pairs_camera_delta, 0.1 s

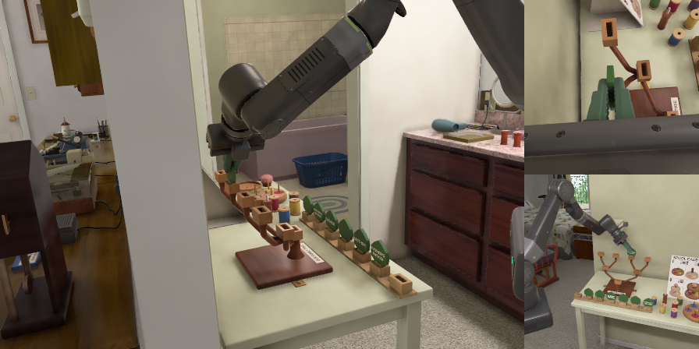R -69 -19 915, -17 58 80, 94 -15 30, 7. Base. Camera 448, -7 -96 -26

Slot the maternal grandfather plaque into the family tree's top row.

rotation rx=+0.0 ry=+0.0 rz=-0.1 grip=+20 | base forward=+0 left=+0 turn_left=+0.0
